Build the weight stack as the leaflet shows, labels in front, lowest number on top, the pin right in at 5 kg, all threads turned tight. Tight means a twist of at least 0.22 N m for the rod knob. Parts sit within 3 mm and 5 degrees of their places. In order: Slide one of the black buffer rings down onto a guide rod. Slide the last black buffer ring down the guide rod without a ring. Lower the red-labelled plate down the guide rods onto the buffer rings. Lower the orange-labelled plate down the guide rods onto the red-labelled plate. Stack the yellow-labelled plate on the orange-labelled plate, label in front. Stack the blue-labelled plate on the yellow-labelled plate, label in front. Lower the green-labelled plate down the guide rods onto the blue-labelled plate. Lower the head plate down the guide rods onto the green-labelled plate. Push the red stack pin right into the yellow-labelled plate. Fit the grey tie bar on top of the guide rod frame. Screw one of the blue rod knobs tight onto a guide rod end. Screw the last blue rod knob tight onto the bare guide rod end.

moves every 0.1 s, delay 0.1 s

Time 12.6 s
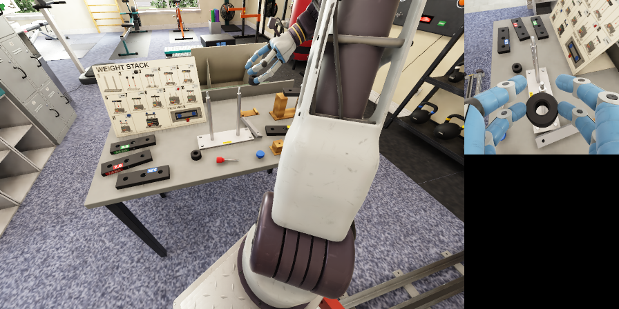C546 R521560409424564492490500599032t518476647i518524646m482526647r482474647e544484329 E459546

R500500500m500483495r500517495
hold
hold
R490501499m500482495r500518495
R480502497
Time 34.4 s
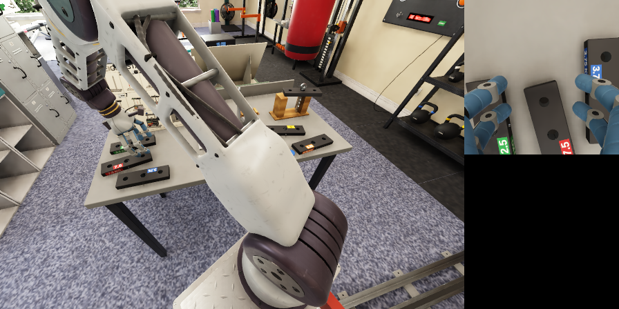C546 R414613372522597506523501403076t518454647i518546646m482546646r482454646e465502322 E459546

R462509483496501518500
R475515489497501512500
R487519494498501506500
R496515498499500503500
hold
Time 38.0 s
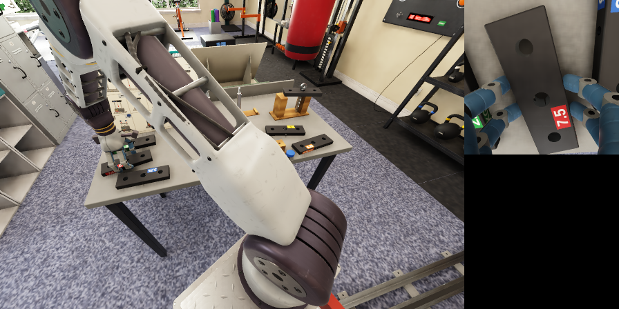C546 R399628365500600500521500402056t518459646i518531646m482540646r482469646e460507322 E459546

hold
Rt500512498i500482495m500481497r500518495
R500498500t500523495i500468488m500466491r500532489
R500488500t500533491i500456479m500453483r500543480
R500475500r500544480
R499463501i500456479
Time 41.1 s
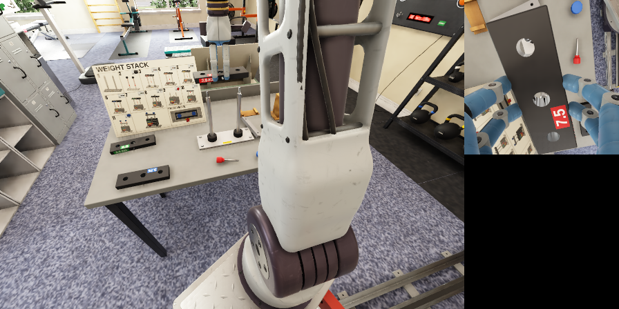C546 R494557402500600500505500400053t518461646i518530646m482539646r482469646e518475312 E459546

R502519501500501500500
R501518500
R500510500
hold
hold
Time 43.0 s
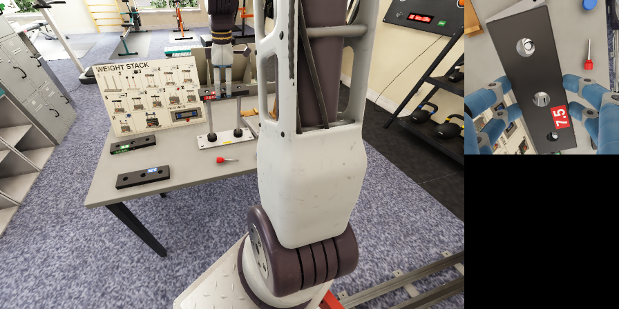C546 R495573404499600501503501400053t518461646i518530646m482539646r482470646e517477317 E459546

hold
R501498499
R502501498
R501505498
R500509499
R500518499
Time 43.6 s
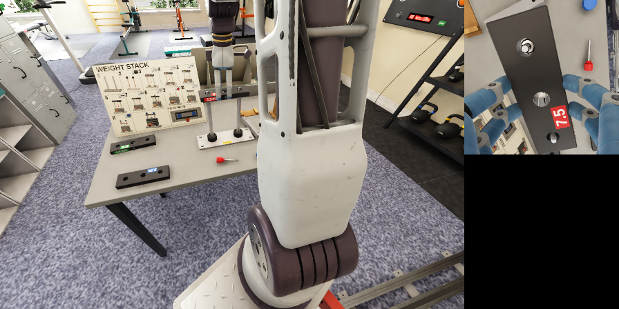C546 R495575403499600501503501400053t518461646i518530646m482539646r482470646e517477317 E459546

R501526499
R500535500
R500540500
R500542499
R500541499
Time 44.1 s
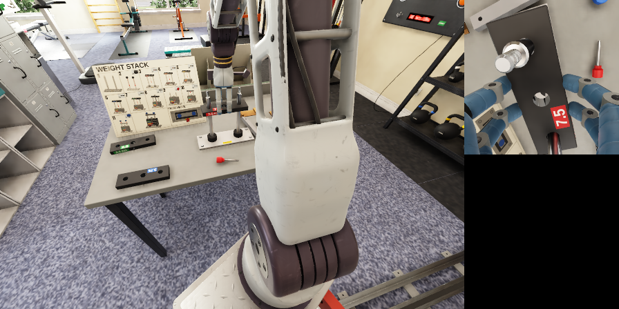C546 R495592403499600501503501400053t518461646i518530646m482539646r482470646e516480324 E459546

R500540499
R500538499
R501529500
R500521500
R500512499
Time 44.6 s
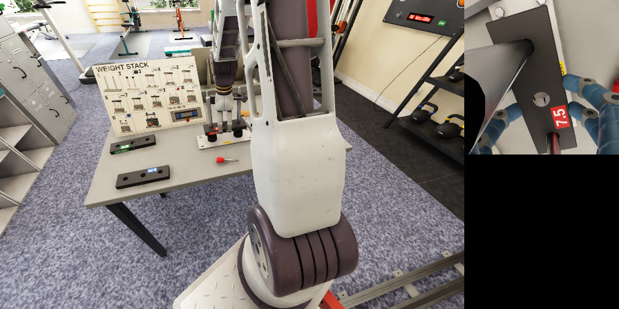C546 R495614403500600501503501400053t518461646i518530646m482539646r482470646e513487335 E459546

R500508499
hold
R500499500
hold
hold
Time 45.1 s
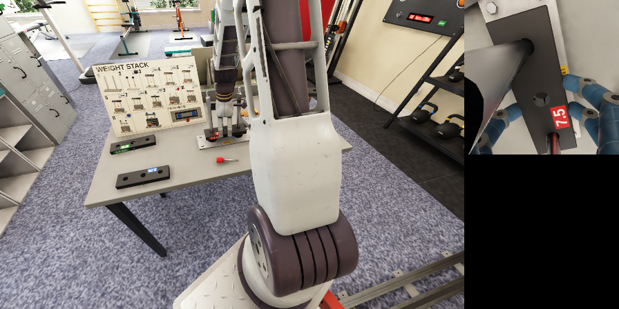C546 R495619403499600501503501400053t518461646i518530646m482539646r482469646e512490337 E459546

R500500500t500524494i500466486m500464489r500535487
Rt500508499i500487497m500487498r500513497
Rt500499500i500500501m500500501r500500501
Rm500501500r500499500
Ri500501500
R500501499t500499500m500500499r500500499
Rt500498500i500502499m500502500r500498500
Rt500494500i500508499m500506500r500492500
Rt500491500i500514500m500508500r500484500
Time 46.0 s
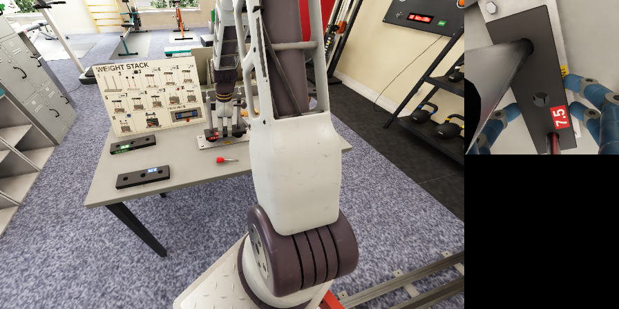C546 R495619403499600501503501400059t518457646i518533647m482541646r482466646e512490338 E459546

Rt500494500m500505500r500488500
Rt500499500m500502500
Rt500502500i500503500m500499500
Rt500503500
hold
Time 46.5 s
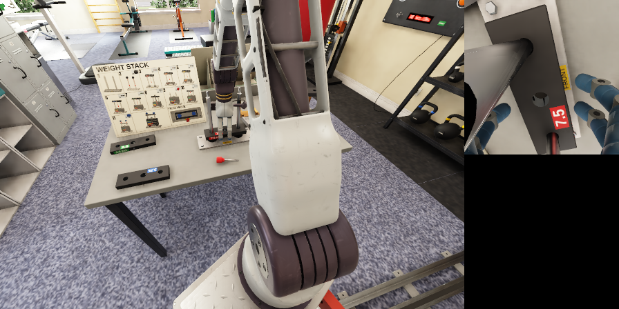C546 R495619403499600501503501400078t518452646i518546647m482547646r482453646e512490337 E459546

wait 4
R500501501
hold
hold
hold
R500486500
R500471500
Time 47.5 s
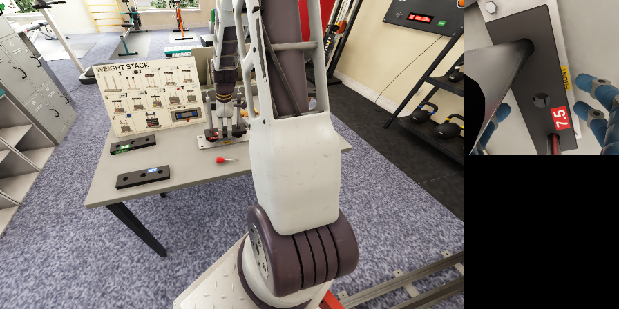C546 R495620403499600501503501400078t518453646i518546647m482547646r482453646e512490338 E459546

R500457500
R500452500
R500447500
R500447501
R500446500
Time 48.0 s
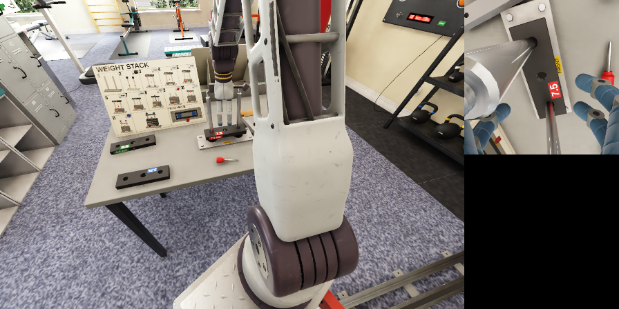C546 R495598403499600502503502400078t518453646i518546647m482547646r482453646e515482327 E459546

R500447500
R501449500
R503455500499502500500t500498500i500502500m500502500r500498500
R511471499500508500500t500497500i500504500m500504500r500497500
R521491498500516500500r500497500
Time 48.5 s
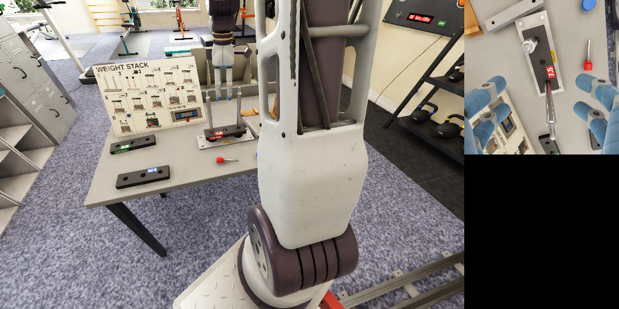C546 R496571403499600502502502400078t518453646i518547647m482547646r482452647e518476316 E459546

R533508496499525500500m500502500
R541518496499531500500
R546523495499534500500
R549525494500536500500
R550525493500537500500
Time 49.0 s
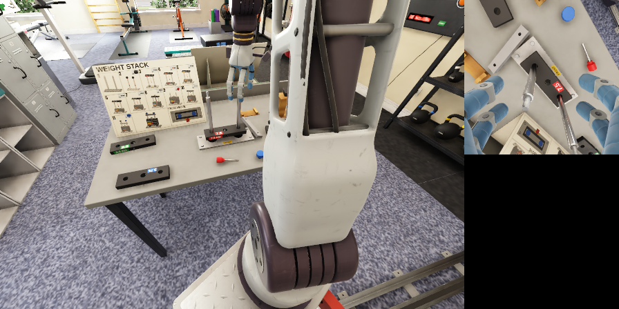C546 R513575401499600501458500409084t518450646i518550647m482550647r482450647e524475314 E459546

R550525493500538499500
R550525494499538499500
R550525494499537499500
R549525494500537500500
R549525494500537499500
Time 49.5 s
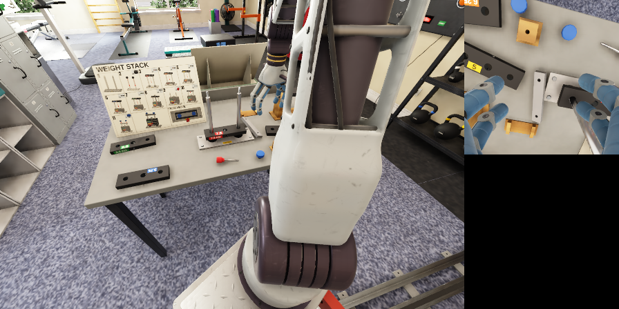C546 R539588398499600500410499456084t518450646i518550647m482550647r482450647e532477317 E459546

R550525494500537499500
R550524494500537499500
R550524494500537499500
R549525495499537499500
R549525495499537500500
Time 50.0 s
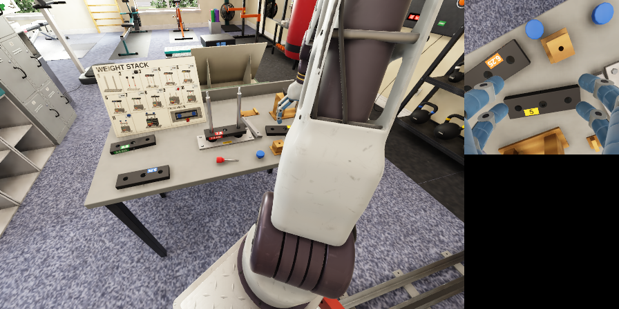C546 R566601395499600501402499522084t518450646i518550647m482550647r482450647e544481323 E459546

R547525495500535499500
R539525495500529499500
R528526496500522499500
R517525498500513499500
R508522499500506499500
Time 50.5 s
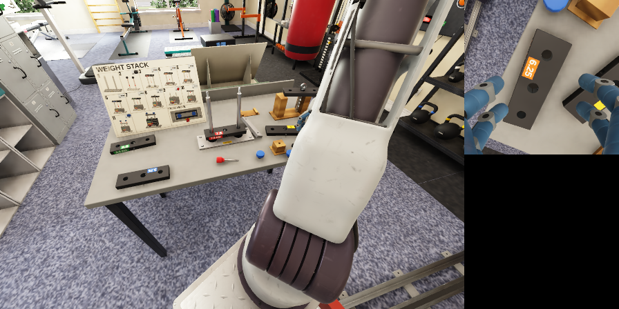C546 R587614393499600500429500571084t518450646i518550647m482550647r482450647e556488330 E459546

R503514499
hold
hold
hold
R503508501
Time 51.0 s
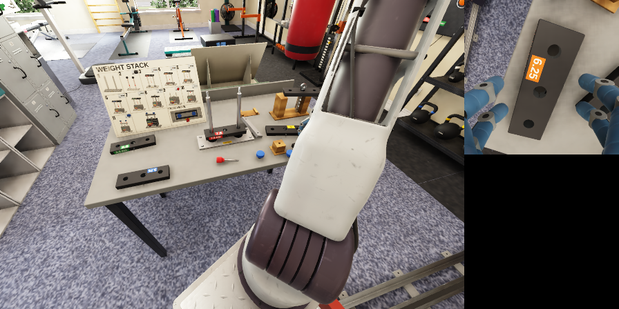C546 R590620393500600500433500574084t518450646i518550647m482550647r482450647e559491333 E459546

R505516502500501500500
R504519502
R502516501
R501510500
R500504500
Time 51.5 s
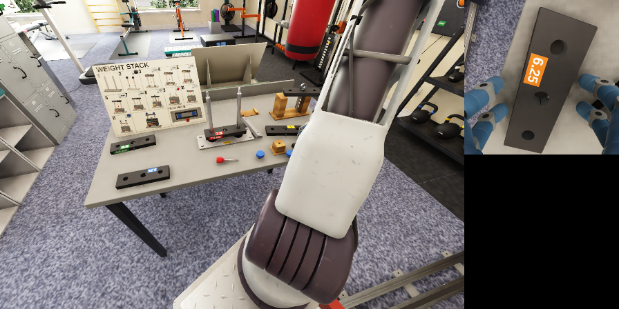C546 R591628393500600500434500575084t518450646i518550647m482550647r482450647e561494337 E459546

hold
Rt500503500i500498500m500498500r500502500
Rt500506500i500495500m500495500r500505500
Rm500495500r500505500
Ri500495500m500495500r500505500
Ri500495500m500495500r500505500
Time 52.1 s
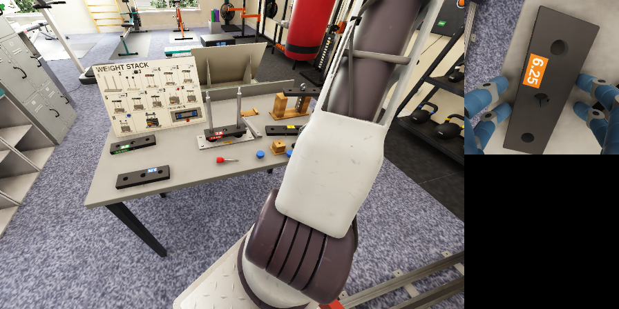C546 R591628393500600500434500575075t518455646i518546647m482546647r482454646e562495338 E459546

Ri500495500m500495500r500505500
Rt500503500i500499500m500495500r500501500
Rt500505500m500495500
Rt500505500m500495500
Rt500505500m500495500
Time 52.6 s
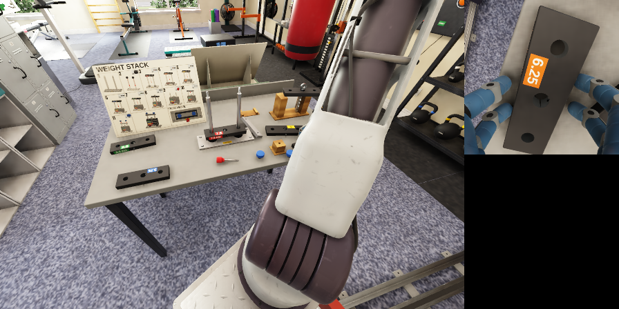C546 R591628393500600500434500575069t518459646i518544647m482539647r482455647e562495338 E459546

Rt500505500m500495500
Rt500505500m500495500
Rt500505500m500495500
Rt500505500m500495500
Rt500505500m500495500
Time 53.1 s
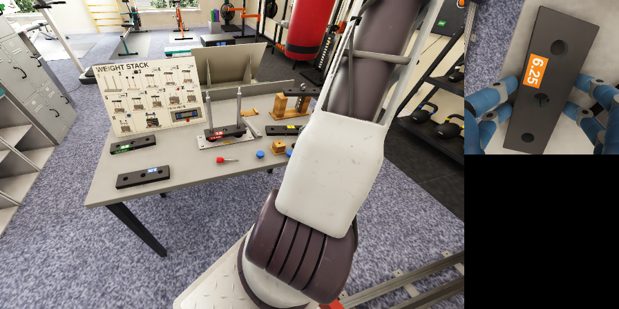C546 R591628393500600500434500575061t518467646i518544647m482532647r482455646e562495338 E459546

Rt500505500m500499500
Rt500502500i500495500m500496499r500505500
Rt500505499i500489500m500490498r500511500
Rt500509498i500484499m500485497r500516499
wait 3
Rt500517495i500474495m500476492r500526495
R500498500t500527490i500459488m500461483r500542488
R499488499t500531487i500453484m500456479r500548484
R497476498
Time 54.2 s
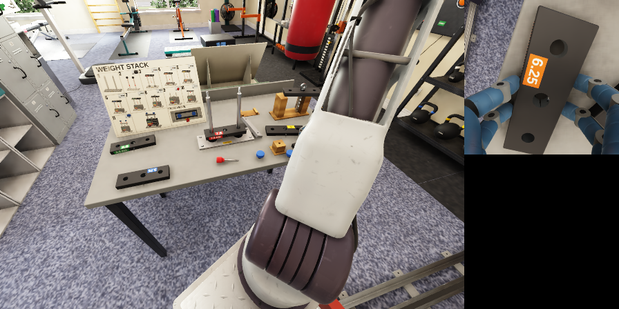C546 R591628393500600500434500575055t519470646i518541647m482529646r482458646e562495337 E459546

R491466495r500545484
R483461491
R470464483500501500500
R461468478500502500500
R456472475500503500500
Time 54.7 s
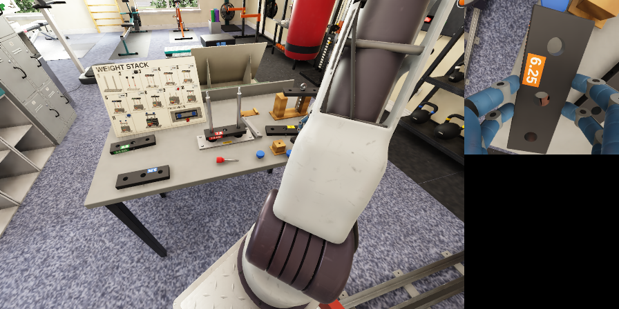C546 R584614389500600500434500575053t519470646i518540647m482530646r482460647e554486328 E459546

R456472475
R455472475500502500500
R455472476500502500500
R454471479500502501500
R453470484500503501500
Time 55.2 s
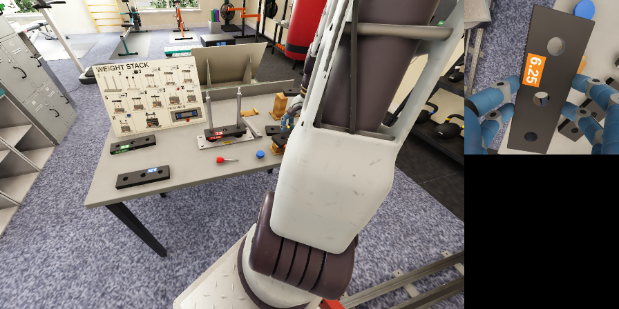C546 R561601376501600500437500578053t519470646i518540647m482530646r482460647e539474310 E459546

R452469492
R452468499500503500500
R452468507
R453468515500503500500
R455469523
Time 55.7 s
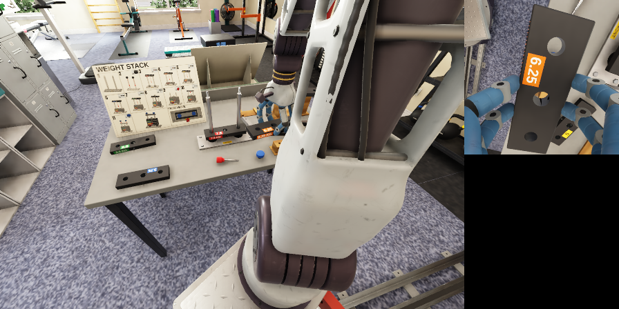C546 R536587372501600500441500581053t519470646i518540647m482530646r482460647e530469295 E459546

R458470528500502501500
R460471533500502501500
R461472535500503501500
R461472536
R462473535500502500500
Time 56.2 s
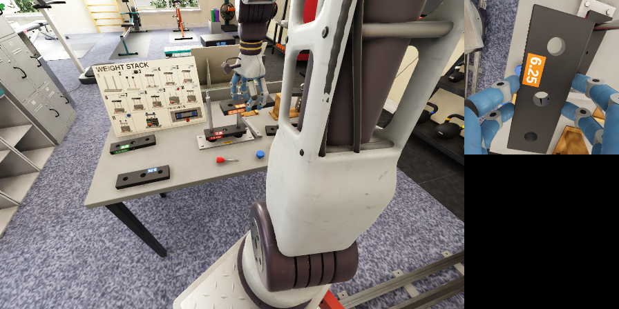C546 R513574386500600500445500583053t519470646i518540647m482530646r482460647e525471301 E459546

R464475534500502500500
R467478530501502500500
R476489522
R485499513501501501500
R494502506
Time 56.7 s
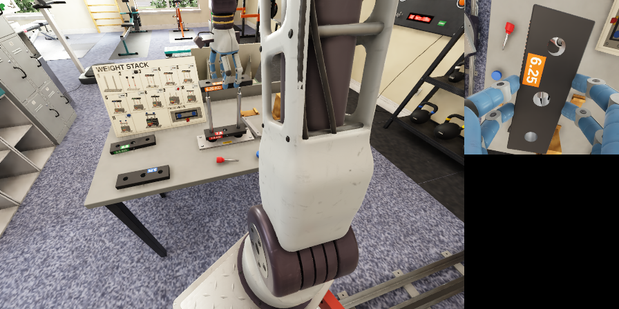C546 R496564402501600500447500585053t519470646i518540647m482530646r482460647e518475313 E459546

hold
R500496500500500500500
hold
hold
R501501499501501501500
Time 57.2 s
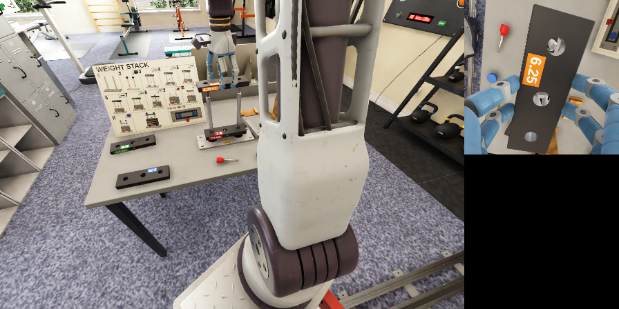C546 R494566403500600500448500585053t519470646i518540647m482530646r482460647e517476315 E459546

R502506499502502502500
R502508499
R501507499
R500508500
R500507500
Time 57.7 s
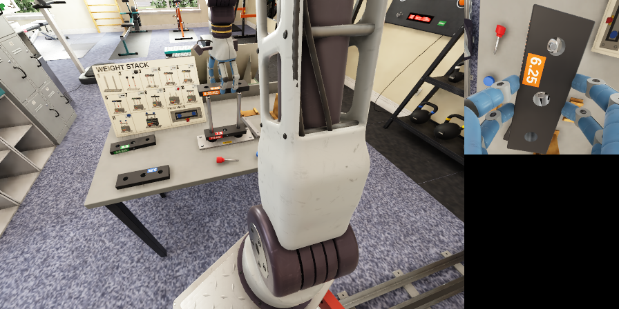C546 R494570403498600502449498586053t519470646i518540647m482530646r482460647e518476315 E459546

R500503500
hold
hold
hold
R501499500
R501503500
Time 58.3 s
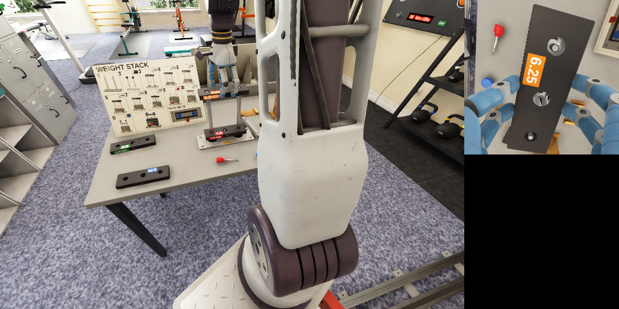C546 R494573403498600502449498586053t519470646i518540647m482530646r482460647e518477316 E459546

R501506500
R501508500
R500515499
R500523499
R500531499
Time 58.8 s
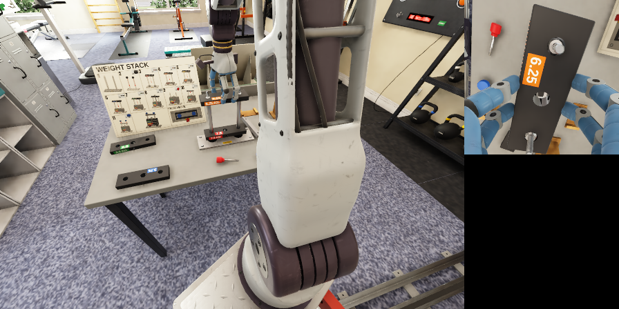C546 R495580403498600502449498586053t519470646i518540647m482530646r482460647e517478318 E459546

R500536500
R500538500
R500538499501500500500
R500537499
R500534499
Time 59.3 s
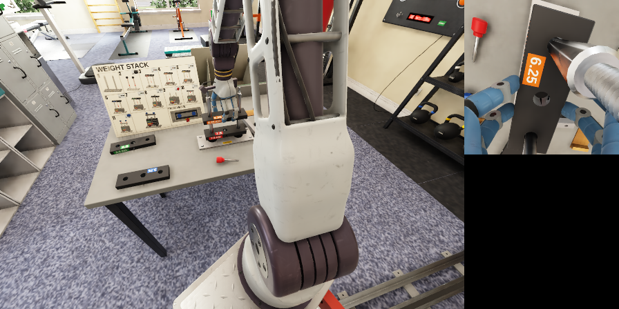C546 R495601403498600502449497586053t519470646i518540647m482530646r482460647e515482327 E459546

R500525500
R500516500
R500510500i501456484m501456479r501544484
R500507499i501456484m501456479r501544484
R500502499i501456484m501456479r501544484
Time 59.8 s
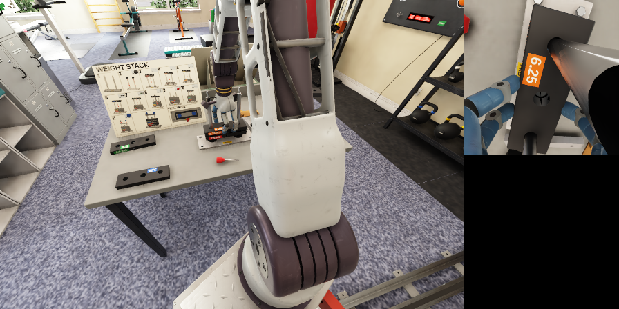C546 R495614403498600502449497586053t519470646i518540647m482530646r482460647e513487334 E459546

Ri501456484m501456479r501544484
R500497500i501456484m501456479r501544484
Ri501456484m501456479r501544484
R500500500t499524492i501465491m501465487r501535491
Rt500508498i500488498m500487497r500512498
Rt500499500i500500501m500500501r500500501
Ri500501500m500501500r500499500
hold
Rt500500499i500500499m500500499
Rt500498500i500502500m500502500r500498500
Rt500491500i500506500m500508500r500494500
Rt500486500i500510500m500514500r500490500
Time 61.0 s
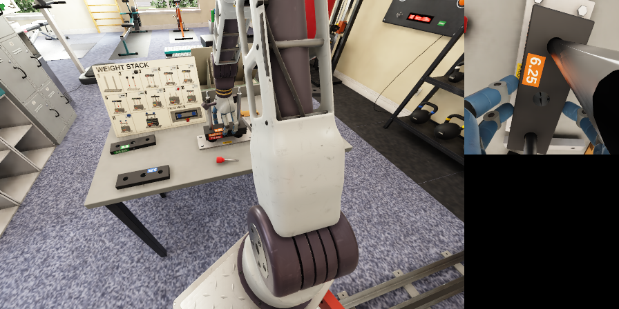C546 R495615403498600502449497586060t519467646i518543646m482533646r482457647e513487335 E459546

Rt500488500m500513500
Ri500504500r500496500
Rr500500499
Ri500498500m500501500r500502500
Rr500502500
Ri500497500r500503500
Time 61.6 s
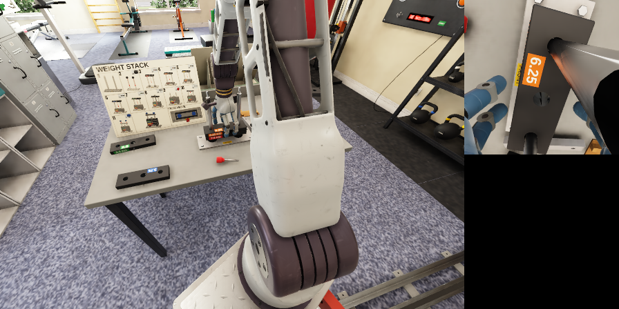C546 R495615403498600502449497586081t519453646i518550647m482547647r482450646e513488335 E459546

Ri500497500r500503500
hold
R500498500
R500487500i500499500r500501500
R500473500
R500460500
R500452501
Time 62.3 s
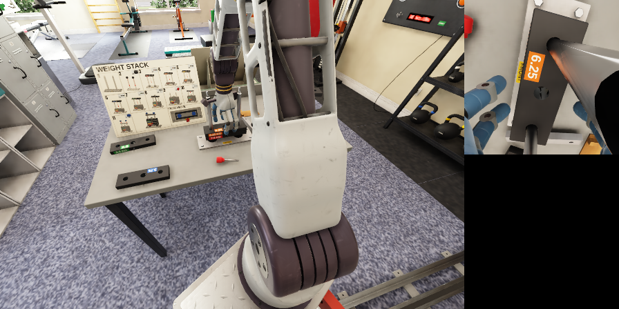C546 R495609403498600503449497586079t519453646i518548647m482547647r482452646e514485332 E459546

R500447501
R500446500
R500447500
R501449500t500498500i500502500m500502500r500498500
R502456501t500497500i500503500m500504500r500497500
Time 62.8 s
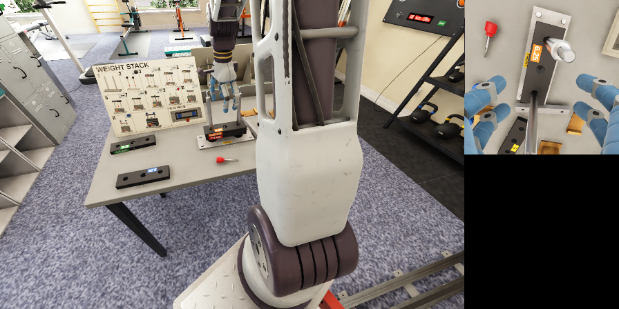C546 R495582403498600503449497586079t519453646i518547647m482547647r482453646e517478319 E459546

R505466502499502500500
R514486503499505500500
R525505505500509500500
R535520506499512500500
R542527508499514500500
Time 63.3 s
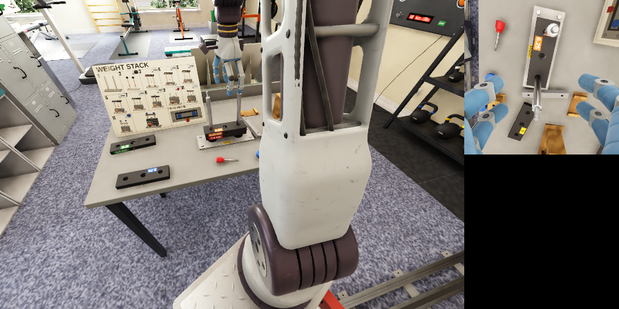C546 R500570404498600502455497589084t519450646i518550647m482550647r482450646e520476316 E459546

R545530508500516499500
R545531508500516499500
R545531508500516500500
R546531509499516500500
R546530509500516499500
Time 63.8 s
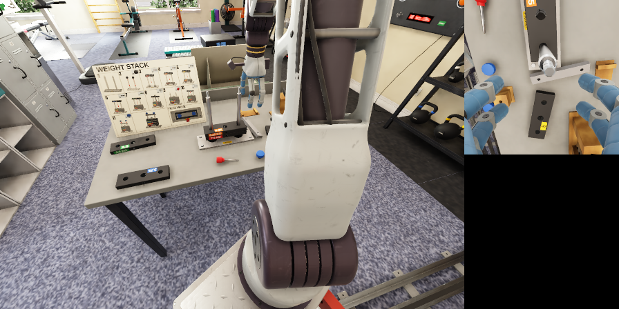C546 R523585409499600501482498598084t519450646i518550647m482551647r482450646e527479324 E459546

R546531509500516499500
R546531508500516499500
R546531508500516499500
R545530508500516499500
R543530508500515499500
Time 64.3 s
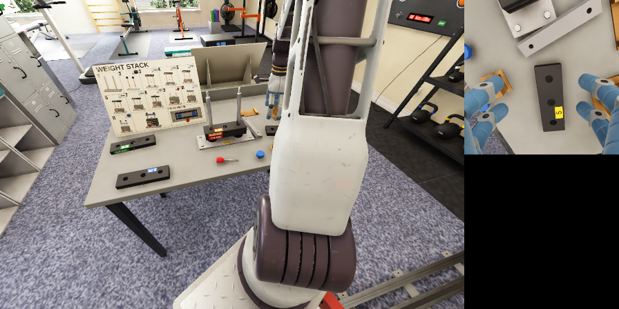C546 R548601413499600501511500599084t519450646i518550647m482551647r482450646e537487335 E459546

R535530507500513500500
R526530505500509500500
R516527503500505499500
R508523501500503499500
R502513500
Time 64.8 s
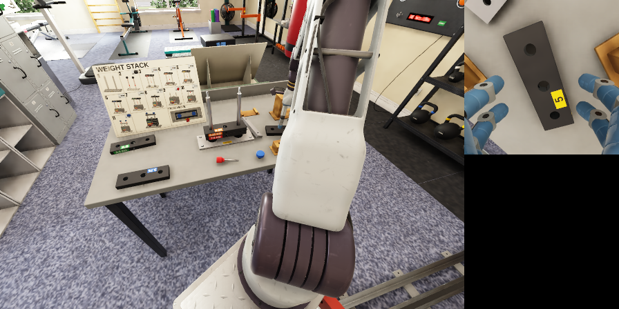C546 R564617417500600500530500595084t519450646i518550647m482551647r482450646e546496344 E459546

R500505500
hold
hold
R501508500
R502517501
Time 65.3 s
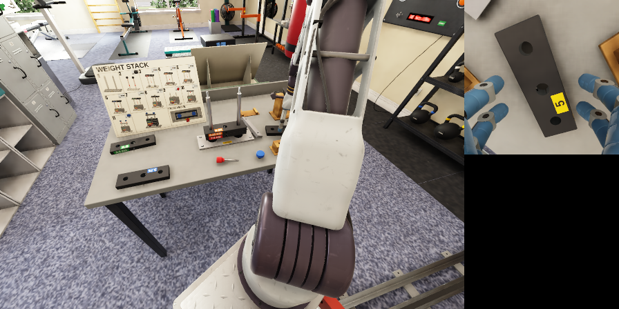C546 R565620417500600500532500595084t519450646i518550647m482551647r482450646e547497346 E459546

R502521501
R501516500
R500510499
R500504500
hold
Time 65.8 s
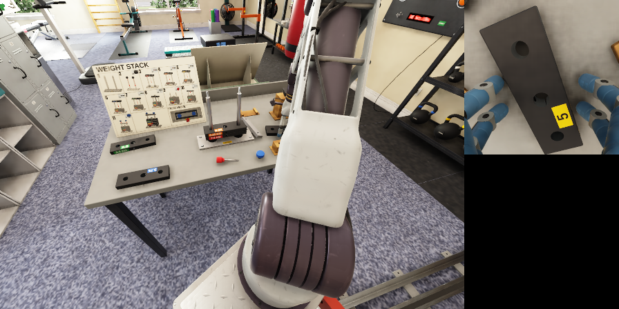C546 R565628417500600500532500595084t519450646i518550647m482551647r482450646e548501350 E459546

Rt499504500i500498500m500498500r500502500
Rt499507500i500495500m500495500r500505500
Rr500505500
Rt500502500i500495500m500495500r500505500
Rt500496500i500495500m500495500r500505500
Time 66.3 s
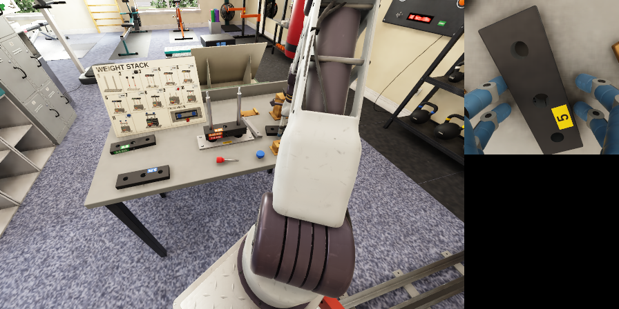C546 R565628417500600500532500595075t518455646i518546647m482546647r482454646e548501350 E459546

Ri500495500m500495500r500505500
Ri500495500m500495500r500505500
Ri500495500m500500499r500505500
Ri500495500m500501500r500505500
Ri500495500r500505500
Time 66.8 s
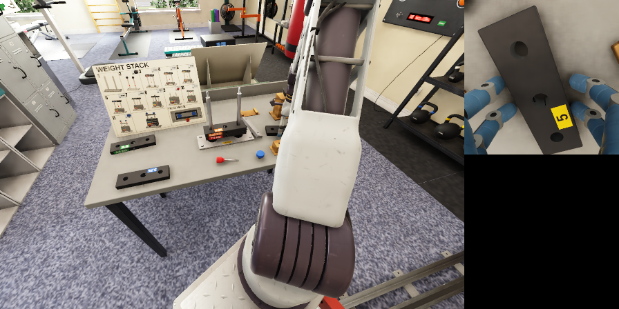C546 R565628417500600500531500595072t518451646i518539647m482543646r482461646e548501350 E459546

Ri500495500r500505500
Ri500495500r500505500
Ri500495500r500505500
Ri500495500r500505500
Ri500495500r500500501
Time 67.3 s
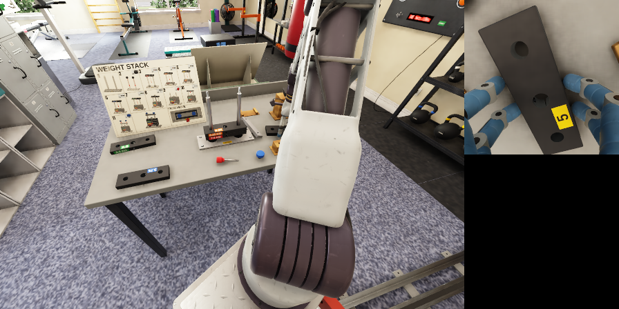C546 R565628417500600500532500595065t518451646i518532647m482544647r482467647e548501350 E459546

Ri500499500r500499500
Rt500506500i500495499m500494500r500506499
Rt500510500i500490497m500489499r500512497
Rt500511500i500486497m500485499r500515497
Ri500486497r500515497
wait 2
Rt500516498i500476492m500475495r500525492
R500498500t500528494i500462483m500459488r500540483
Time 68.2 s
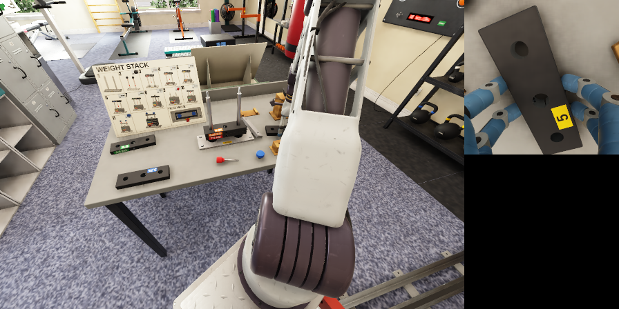C546 R565628417500600500531500595057t518456647i518529646m482542647r482469646e548501350 E459546

R500487500500500500500t500532492i500457479m500453484r500545479
R500474500500498500500i500457479
R501463501501493500500i500456478r500545478
R501455501500486500500m500456484
R500448501500475500500
